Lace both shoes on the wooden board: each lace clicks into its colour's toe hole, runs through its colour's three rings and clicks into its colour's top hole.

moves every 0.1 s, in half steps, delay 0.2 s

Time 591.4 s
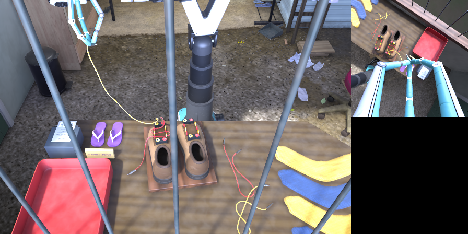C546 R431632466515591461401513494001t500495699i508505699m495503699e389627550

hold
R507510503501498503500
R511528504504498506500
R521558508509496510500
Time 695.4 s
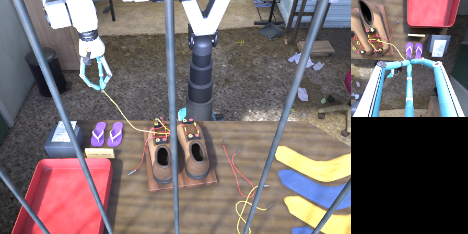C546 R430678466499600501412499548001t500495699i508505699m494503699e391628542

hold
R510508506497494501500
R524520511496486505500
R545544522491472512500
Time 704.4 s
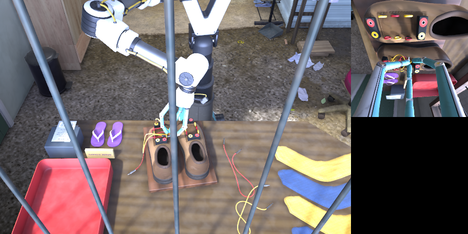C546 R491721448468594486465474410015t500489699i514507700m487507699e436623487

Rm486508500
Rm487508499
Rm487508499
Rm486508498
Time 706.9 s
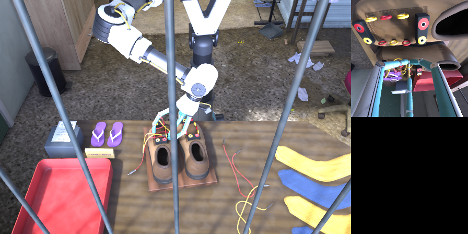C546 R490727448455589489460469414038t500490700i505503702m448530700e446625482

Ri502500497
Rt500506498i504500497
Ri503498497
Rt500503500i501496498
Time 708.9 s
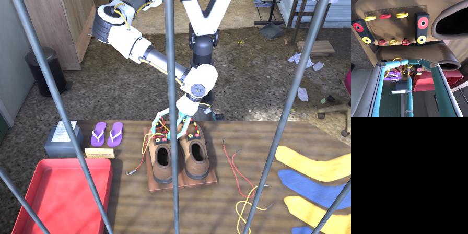C546 R490727447455589489460469414039t500489701i507500701m448530700e446625482

hold
hold
Rt500503502i496508501
R504498501499502497500t500506503i494512502
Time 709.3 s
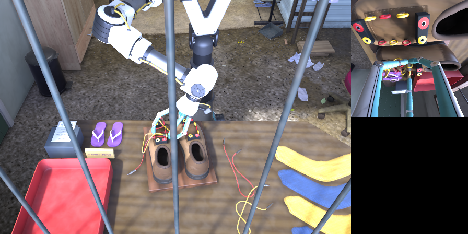C546 R490727448455589489460469414039t500490698i508499699m448530700e446625482

R506500500500502496500t500507503i493513502
R507500498499506487500t500506501i497503500
R508500497499510476500t500502499i501495499
R505498498499512474500t500495498i506488498
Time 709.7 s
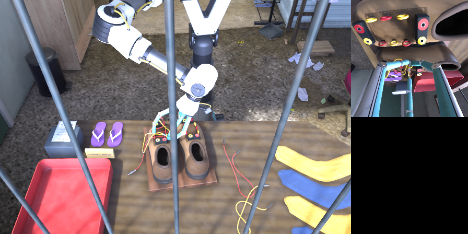C546 R491727448457590490459470414038t500495702i502511701m448530700e445625482

R504496501499508480500t500493498i507486498
R504496501t500493498i508486497
Rt500498499i502497500
Rt500502500i498505501
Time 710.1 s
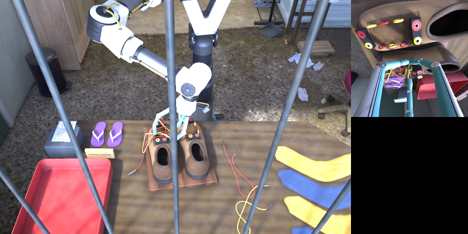C546 R492727447468594491451475417039t500490700i508498698m448530700e439626485

Ri496508502
Rt500502500i497506501
hold
Rt500501500i499501500
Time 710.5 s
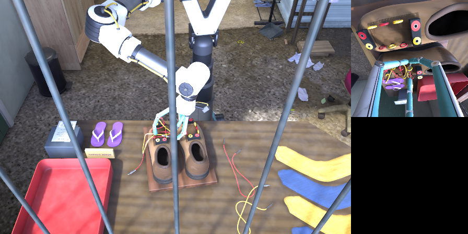C546 R492727447468594491450476417038t500490699i507501699m448530700e439626485

hold
Rt500494500i507505500
hold
hold
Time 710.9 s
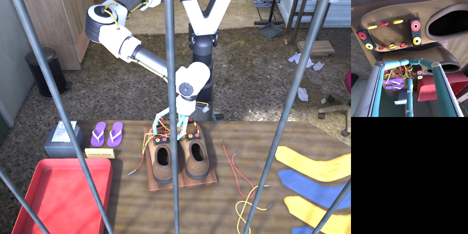C546 R492727447468594491450476417038t500491699i506503699m448530700e439626485

hold
hold
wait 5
R498496499507512498500
R493494495512524496500
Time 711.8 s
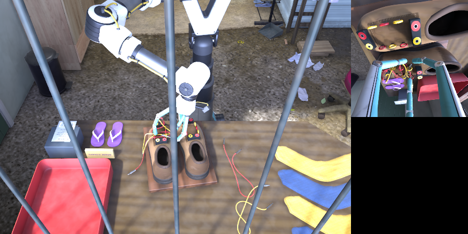C546 R492727447468594491450476417047t500485699i513508699m448530700e439626485

R490492492519534495500
R488492491522540493500
R488492491523540496500
R488494491520536499500
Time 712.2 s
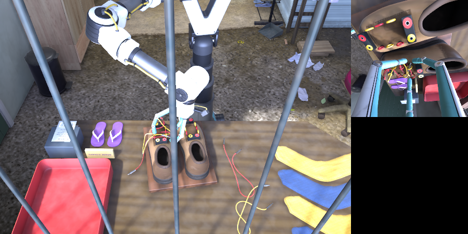C546 R491727447471595505437485424048t500485699i514507699m448530700e439628485

R491496495513524499500i497504500
R496498500506514500500i496507501
R497498503i496511502
Ri496514502
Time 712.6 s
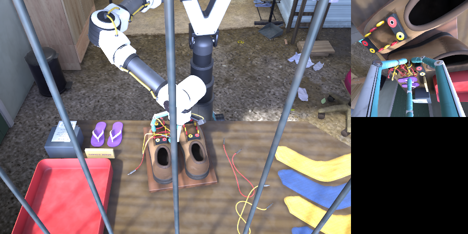C546 R490726446474595519425492435047t500485699i514504699m448530700e441630484

Ri495515501
Ri495515500
Rt500506500i490500500
Ri492493501
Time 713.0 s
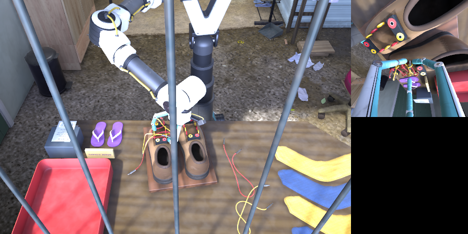C546 R490726447474595519424492435047t500485699i510511700m448530700e441630484

Ri495491502
Ri494487500
Rt500501500i495487498
Ri495489495
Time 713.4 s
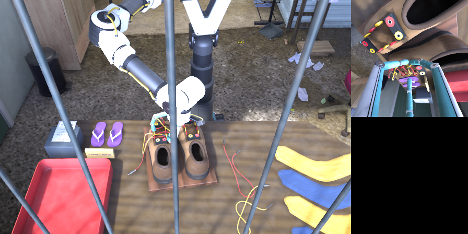C546 R489726446474595519424492435037t500490699i505502702m448530700e440630484

Rt500503500i501500497
Ri503508498
Rt500502500i500507499
Rt500502499i499504500
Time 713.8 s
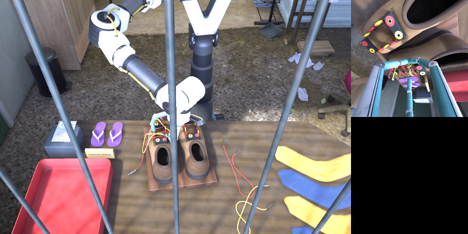C546 R489726446473595519424492435038t500491700i506499699m448530700e440630484

hold
Rt500503498
hold
Ri499501501
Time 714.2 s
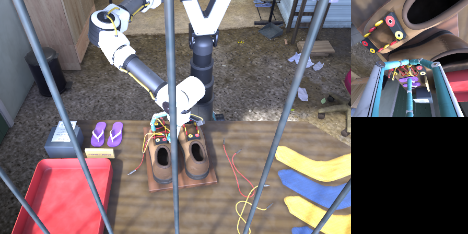C546 R489726446473595519424492435037t500492699i506503699m448530700e441630484

Rt500500501
Rt500499502
Rt500498502i499500499
Ri499501499
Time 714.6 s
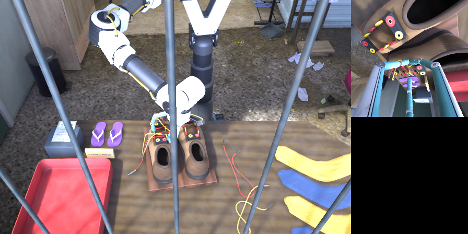C546 R489726446473595519424492435037t500492700i506503700m448530700e441630484

Ri499501499
Rt500501499i499502499
Rt500502498
Rt500503497i500502500
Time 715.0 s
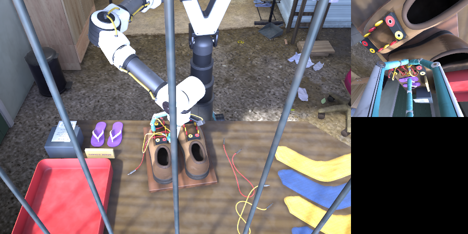C546 R489726446473595519424492435038t500490700i505503699m448530700e441630484

Ri500502501
Ri500501502
Rt500500501i499501502
Rt500498503i498500502
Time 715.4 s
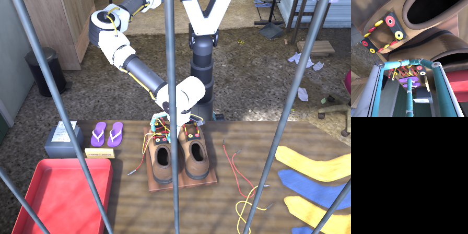C546 R489726446473595519424492435037t500493698i506504700m448530700e441630484

Rt500497504i498500500
Rt500497504i498499499
Rt500499502i498500497
Rt500501499i499501497
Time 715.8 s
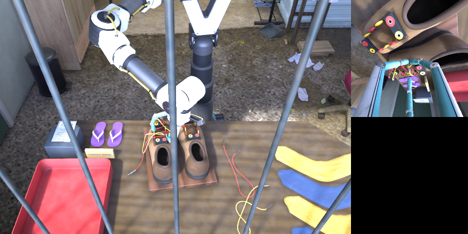C546 R489726446473595519424492435038t500489702i505503701m448530700e441630484

Rt500501497i499502497
Rt500498497
Rt500498497i500502500
Rt500501497i500502502
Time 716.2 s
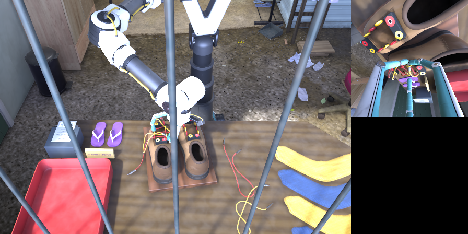C546 R489726446473595519424492435039t500489700i505503697m448530700e441630484

Rt500503500i499501503
Rt500503501i496499503
Ri496499503
Ri496499501
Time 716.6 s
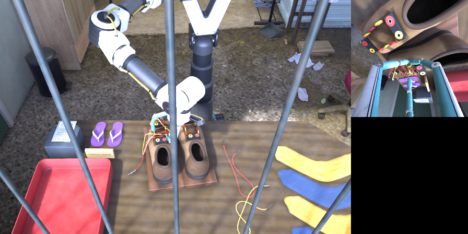C546 R489726446473595519424492435038t500490699i506503700m448530700e441630484

Ri497500499
Ri501502497
Ri506506498
Rt500501501i507507498
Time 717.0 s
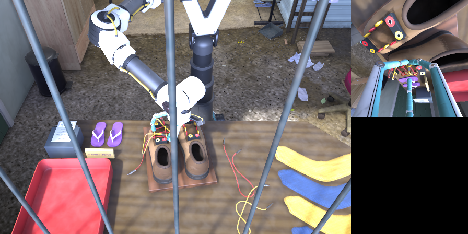C546 R489726446473595519424492435037t500491699i505503701m448530700e441630484

Ri504505498
Rt500501501i501501499
Rt500501500i496497501
Ri493494502
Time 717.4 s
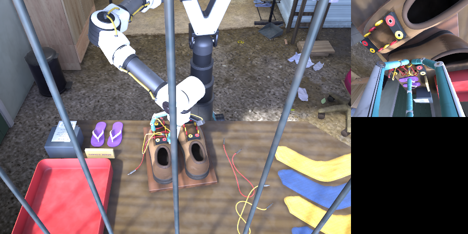C546 R489726447473595519424492435041t500491700i510507698m448530700e440630484

Rt500501499i493494502
Rt500501498i496497501
Rt500501497i497499499
Ri498501498
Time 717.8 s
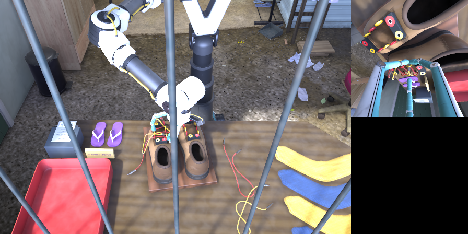C546 R489726446473595519424492435037t500491699i505502701m448530700e441630484

Ri499502497
Rt500499502i501504497
Ri501505498
R504496501t500499503
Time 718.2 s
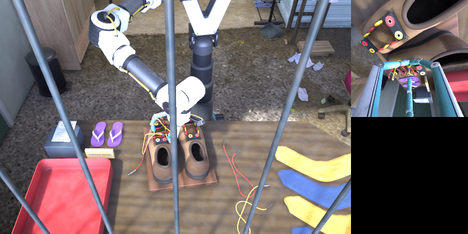C546 R489726446473595519424492435037t500492698i505503698m448530700e441630484

R507496498t500499503i500502502
R511496498t500500502i498498503
R514496497t500501500i498496503
R513496499t500502497i499497501
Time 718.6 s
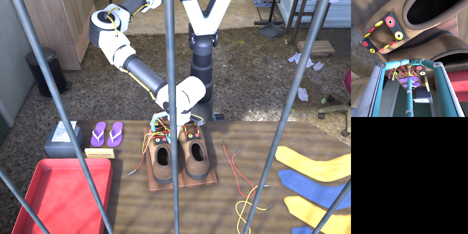C546 R490726446473595519424492435039t500490702i506506699m448530700e441630483

hold
Rt500500499i501500499
hold
hold
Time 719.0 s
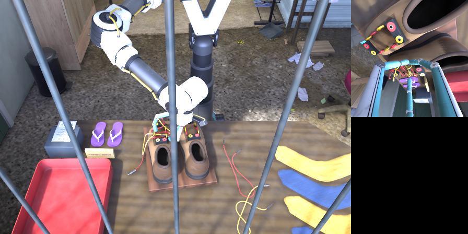C546 R491726446473595519424492435037t500492699i505503700m448530700e442630483

Rt500493500i508505500
hold
hold
Ri502501500
hold
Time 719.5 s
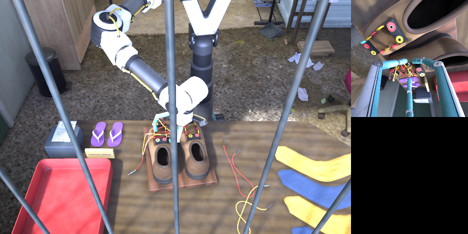C546 R491726446473595519424492435047t500485699i513508700m448530700e442630483

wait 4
R497498507490488503500
R494500515481476505500
R492500521473466509500
R494502521473464509500
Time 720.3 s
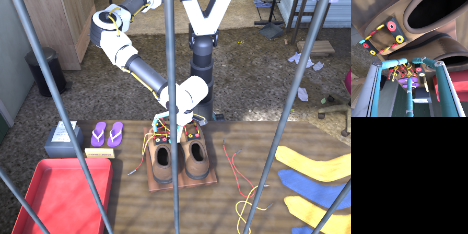C546 R491726446471595513428488432047t500485699i513507699m448530700e441629484

R494500515480474507500i500502500
Ri498502500
Ri497502500
Ri497503500
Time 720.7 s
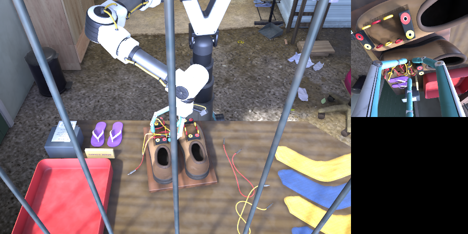C546 R489726447467594496441476423048t500485699i514507699m448530700e438627485

hold
hold
R499500504i501500501
Ri503498501
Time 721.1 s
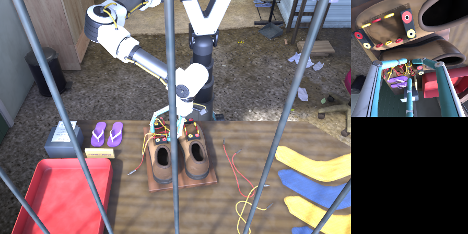C546 R489726447467594496441476423047t500485699i511509699m448530700e438626485

Ri505497501
Ri507496501
R501502503i508495501
Ri508495501
hold
Ri507498502
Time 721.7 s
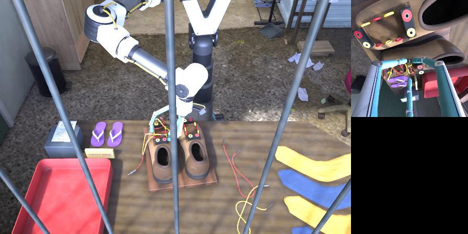C546 R489726447467594496441475423047t500485699i514506699m448530700e437626485

Rt500507500i490498502
Ri488502502
Rt500505500i486505502
Ri483505499
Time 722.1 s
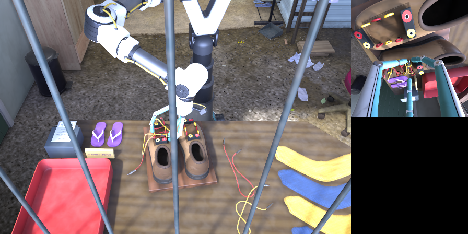C546 R489726447467594495441476423041t500490699i510503701m448530700e438626485

Rt500501500i482504497
Rt500502500i485501494
Ri492502496
Ri498502497
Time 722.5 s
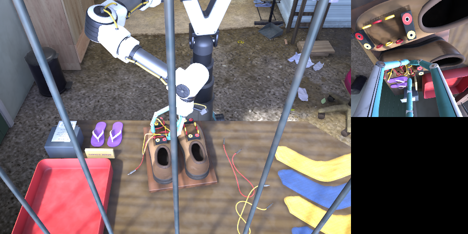C546 R490726447467594495441476423037t500491700i503505701m448530700e438627485

Rt500502499i501501497
Ri502500497
Rt500501498i501497497
Ri498496499
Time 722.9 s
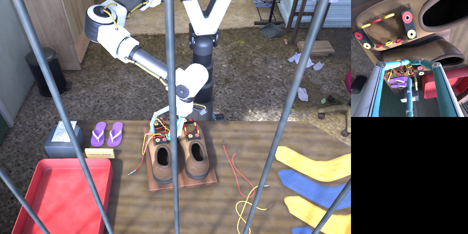C546 R489727447467594496441476423038t500492699i507505699m448530700e437627485

Rt500500499i495495500
Rt500500501i492495502
Rt500500502
Rt500501502i491497501
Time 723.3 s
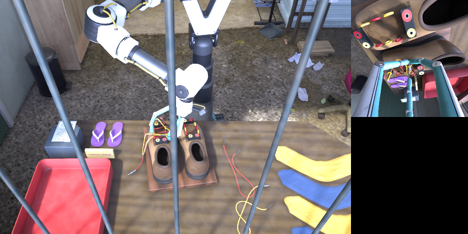C546 R489726447467594496441476423039t500490699i507503700m448530700e437627485

Rt500503501i491498499
Rt500505500i492499497
Rt500506497i495501496
Rt500507495i500503497
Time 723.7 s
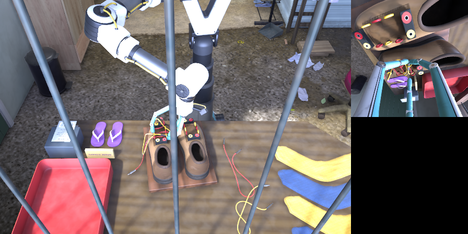C546 R489726447467594495441476423037t500490702i505503702m448530700e438626485

Rt500503496i501503497
Rt500502496i500501497
Rt500499499i497499498
Rt500498501i495496499
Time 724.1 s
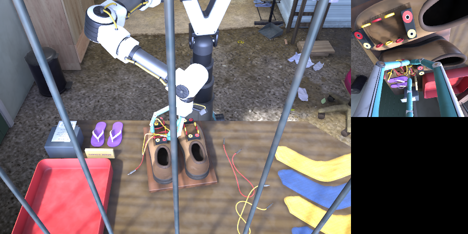C546 R489727447467594496441476423038t500494697i508506698m448530700e437627485

Rt500496504i493494500
R504496501t500500504i492494502
R508496501t500502503i492495501
R512498502t500504501i492497500
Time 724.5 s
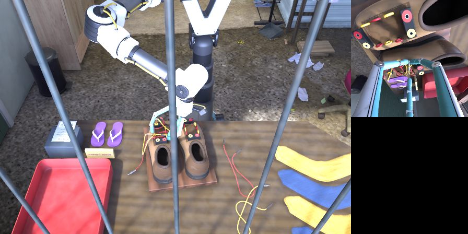C546 R489726447467594496441476423039t500489701i506502700m448530700e438627485

R514500503t500506499i494498498
Rt500507496i497498496
Rt500501497i504500498
Rt500496497i510499498
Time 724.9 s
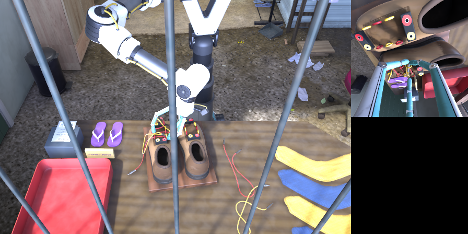C546 R491726447467594496441476423035t500493701i502504701m448530700e439627485

Rt500494498i511500499
Rt500498500i502500500
Rt500501501i496501501
hold
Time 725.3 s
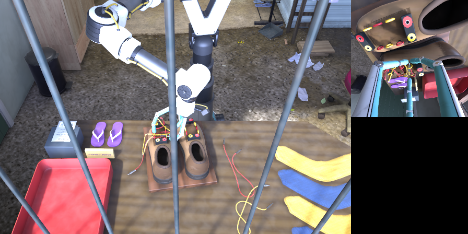C546 R491727447467594496441476423042t500489698i511503698m448530700e439627485

Rt500495501i504504501
Ri506504500
hold
hold
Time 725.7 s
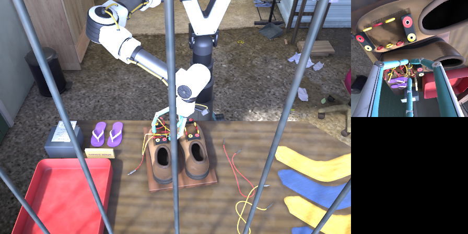C546 R491727447467594496441476423045t500486700i511506700m448530700e439627485

hold
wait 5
R504488501
R501476503
R496466505497500497500
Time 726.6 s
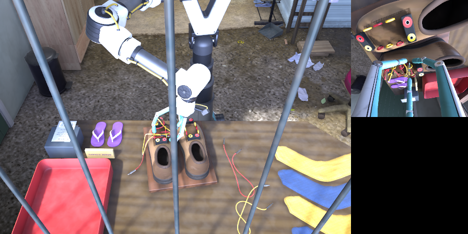C546 R491726447467594496441476423047t500485700i513508699m448530700e439627485

R488466508494498489500
R479474511487498478500
R468484516480496469500e397496572
R462492520476496463500
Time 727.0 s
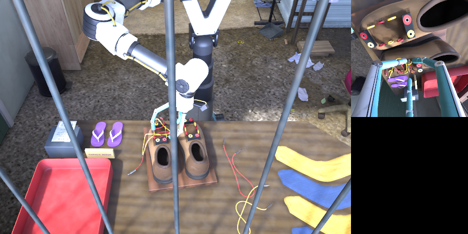C546 R490722447472596493440477423047t500485700i513508699m448530700e433625488

R462494522475496460500
R463498522477496461500
R467498519478496462500
R473504513482498469500
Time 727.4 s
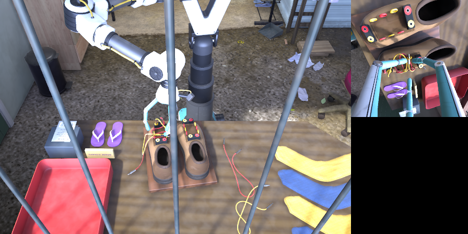C546 R484721449494598479437480425047t500485700i513508699m448530700e413626504

R484510507488498480500
R494518500493498491500
R501522496
R504522495
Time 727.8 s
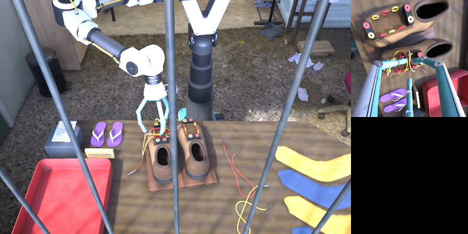C546 R482723450508595471436483425047t500485700i513508699m448530700e403630516

R504518495
R503512497
hold
Rt500499500
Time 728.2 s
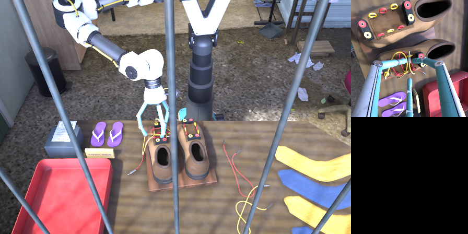C546 R482726449508595471436483425047t500485700i513508699m448530700e404631515

Rt500498500
Rt500497500
Rt500496501
Rt500507501i494497500
Rt500507502i490494500
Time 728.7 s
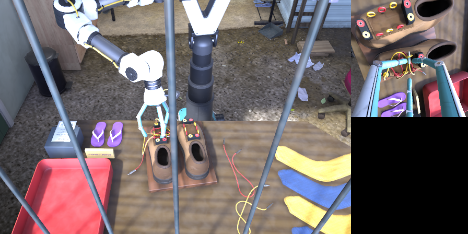C546 R482727449508595471436483425047t500485699i513507699m448530700e404631515

Rt500508502i492496500
Rt500505500i497498500
Rt500506497i498497498
Rt500503496i499496497
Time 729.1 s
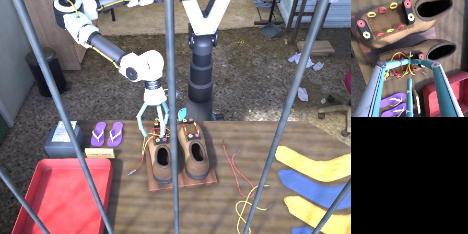C546 R482726449508595471436483425040t500491702i507506701m448530700e404631515

Rt500500496i499494496
Rt500501496i498493496
Ri498493498
hold
